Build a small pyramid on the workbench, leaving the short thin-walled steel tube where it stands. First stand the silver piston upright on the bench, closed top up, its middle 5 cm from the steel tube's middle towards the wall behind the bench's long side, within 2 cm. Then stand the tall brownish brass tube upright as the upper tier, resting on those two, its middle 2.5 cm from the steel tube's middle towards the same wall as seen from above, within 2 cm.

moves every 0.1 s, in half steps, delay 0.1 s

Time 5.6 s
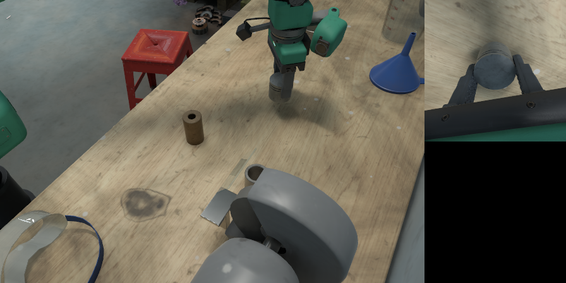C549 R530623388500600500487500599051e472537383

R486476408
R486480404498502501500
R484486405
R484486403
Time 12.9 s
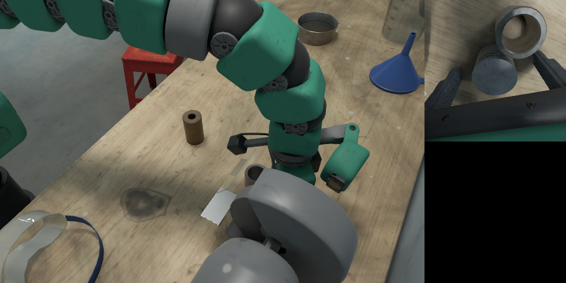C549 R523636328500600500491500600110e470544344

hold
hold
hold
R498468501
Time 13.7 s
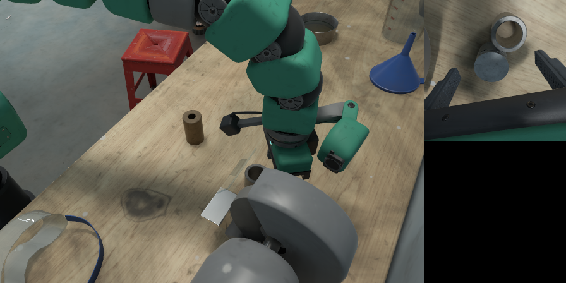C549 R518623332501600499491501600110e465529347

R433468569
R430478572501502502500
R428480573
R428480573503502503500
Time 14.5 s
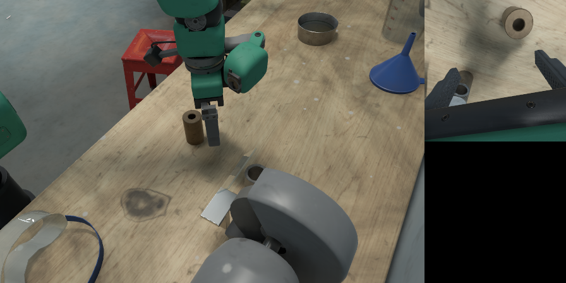C549 R487614362501600500494500600110e445503364

R454486547
R472492527
hold
R498498501
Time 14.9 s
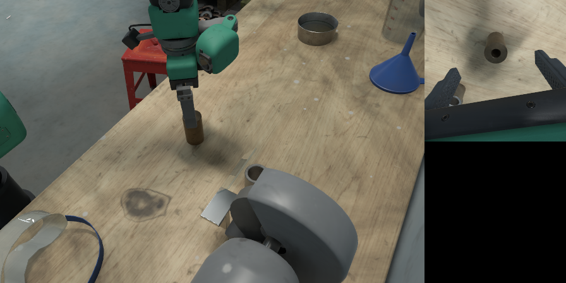C549 R481612368501600500495500600110e441500369

hold
R500502500
R500522500
R500546500
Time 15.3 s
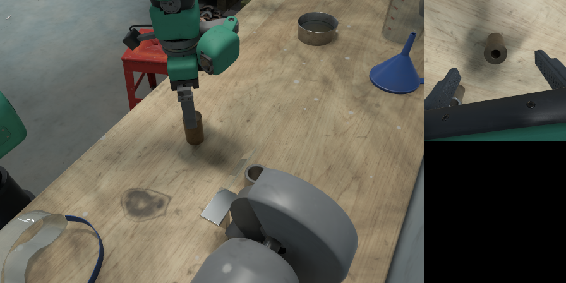C549 R481614368500600500495500600110e442502369

R498560501
R498562501
R500552500
R500544500500500500500
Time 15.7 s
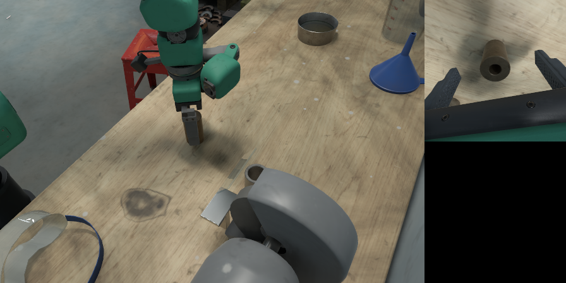C549 R481628369499600500495499600110e447511368

R500534500
R498526501
R498512501
hold
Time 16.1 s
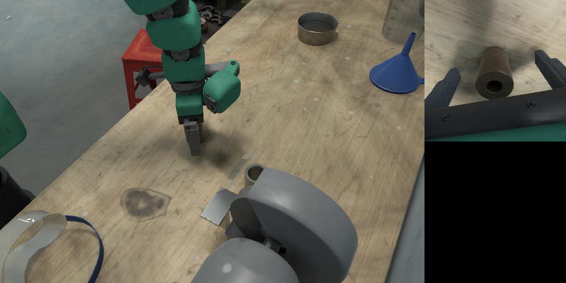C549 R481634369499600500495500600110e450516369

R499496498
hold
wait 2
R500498500500500500460
R500498500500500500460
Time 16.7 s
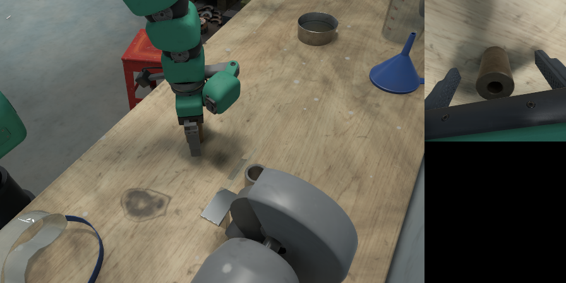C549 R481634369500600500495500600110e449516369

R500498500500500500460
R498498501500500500460
R498498501500500500460
R499498498500500500460
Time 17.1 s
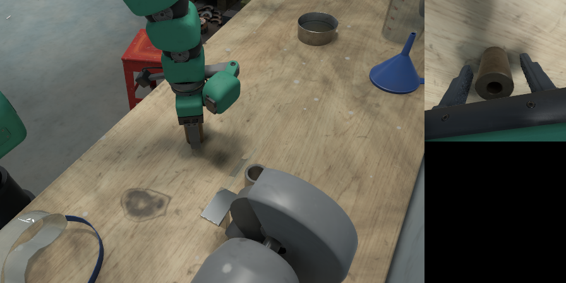C549 R481634369500600500495500600070e449516369

R499498498500500500460
R500498500500500500460
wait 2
R501482497
R504458494
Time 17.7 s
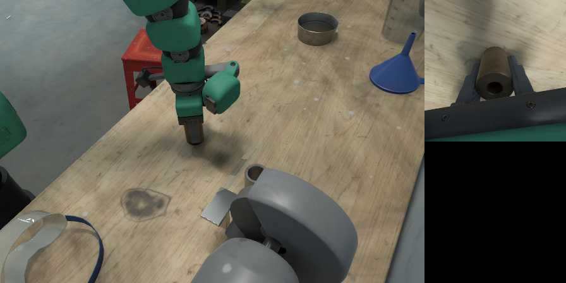C549 R481634369499600500495500600037e449515369

R518438480500498500500
R539432458500492500500
R556444438500486500500
R569462426499482498500
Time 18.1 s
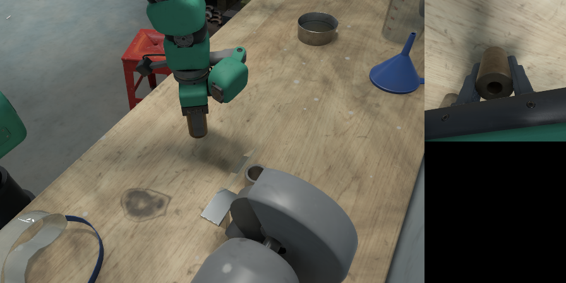C549 R487621363499600501491499600037e449509362

R575474419498482496500
R574476417497482497500
R573478420497482497500
R571484425498482496500
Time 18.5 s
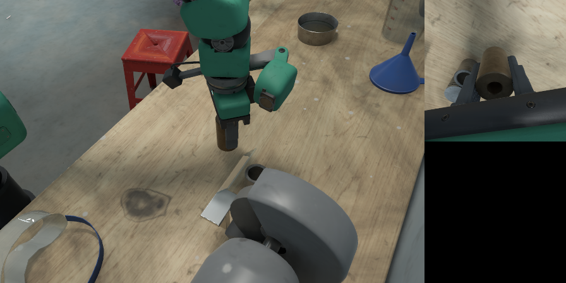C549 R503617346499600500477499597037e457515353

R559490434498486496500
R545498447499492498500
R531500465499496498500
R515498485
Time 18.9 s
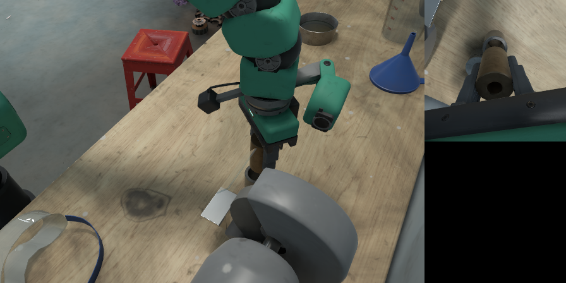C549 R515616333499600501469499595037e463525348

R503494497
hold
hold
hold
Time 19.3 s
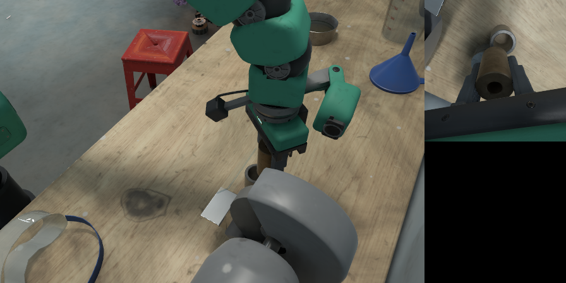C549 R516616332500600500468500595037e463525347

R503502497
R507510495
R505514496
R502512499
R500508500
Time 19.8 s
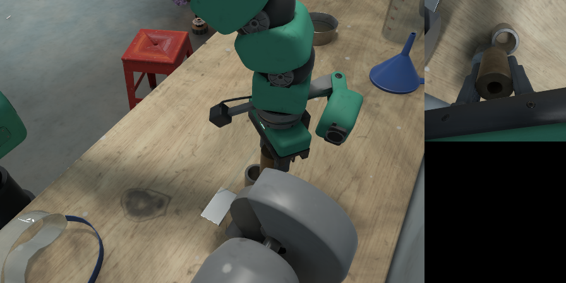C549 R517620332500600500468500595037e464528347

R500504500
hold
hold
R499498498500500500540
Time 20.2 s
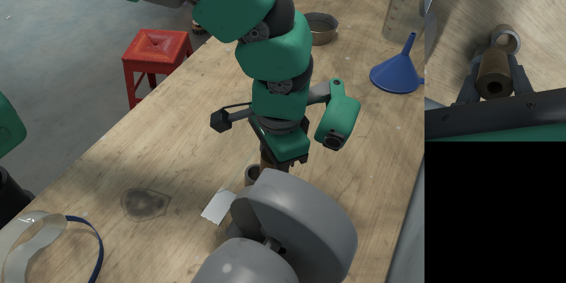C549 R517622332500600500468500595037e465529347

R499498498500500500540
R499498498498500501540
R500498500500498500540
R500498500500498500533
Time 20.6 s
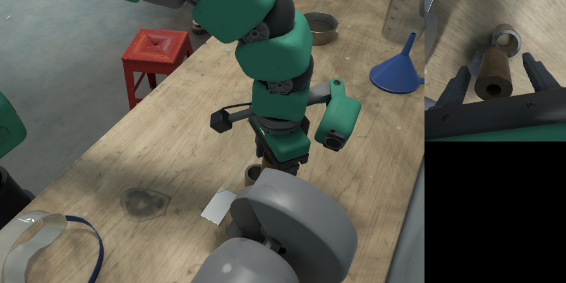C549 R517622331500600500468500595077e465529347

hold
hold
hold
R498492501
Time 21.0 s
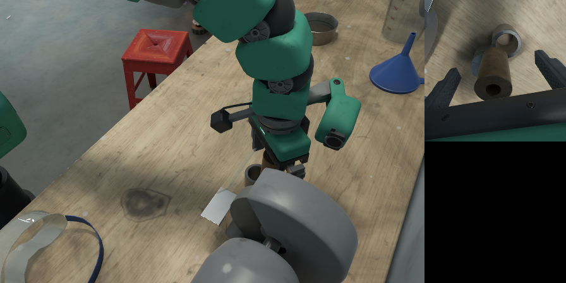C549 R517622331500600500467500595110e465529347

R498470501
R500442500
R500418500
R498406501
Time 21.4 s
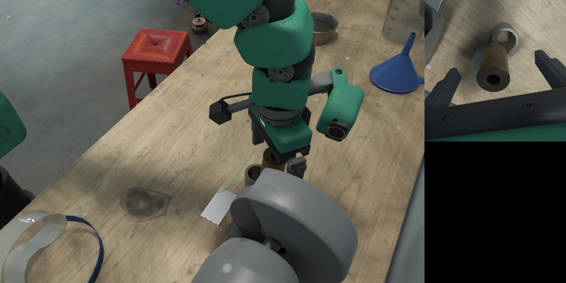C549 R518613331500600499467501595110e463522348

R496404502
R498408501
R500420500
R498438501
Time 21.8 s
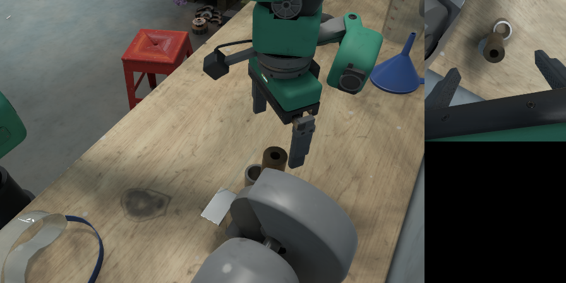C549 R518593331501600499467501595110e460513349

R498464501
hold
hold
hold
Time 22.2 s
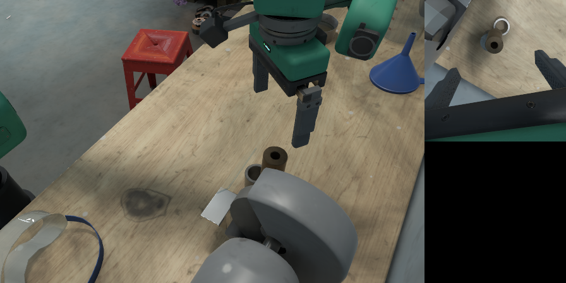C549 R517586332500600500467500595110e460511349

hold
hold
hold
hold
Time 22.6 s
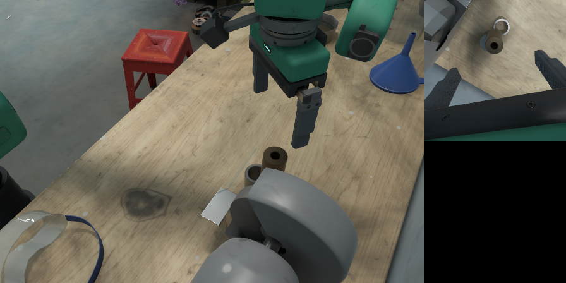C549 R517587332500600500467500595110e460512349

hold
hold
hold
hold
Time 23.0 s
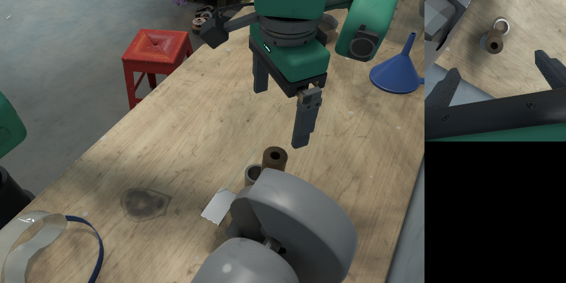C549 R517587332500600500467500595110e460512349

done
